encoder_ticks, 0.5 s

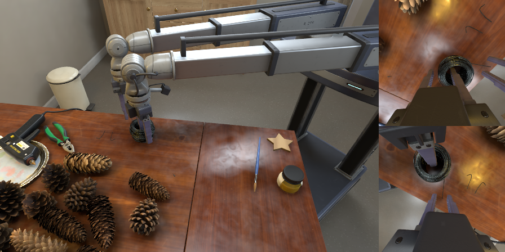R joints 16 181 194 11 -89 -86, 811 -346 39, 7 18 -98, 94 -35 0, 26. L joints -27 228 237 0 -90 22, 817 -230 34, 0 0 -100, -10 -100 0, 42. Torso joints 544. Camera 1021 290 563, -44 -60 -67, -80 59 0
2233,181,194,2171,1035,1073,26,1736,228,237,2049,1023,2296,42,544

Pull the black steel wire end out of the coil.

2233,181,194,2171,1035,1073,26,1736,227,237,2050,1023,2295,42,566
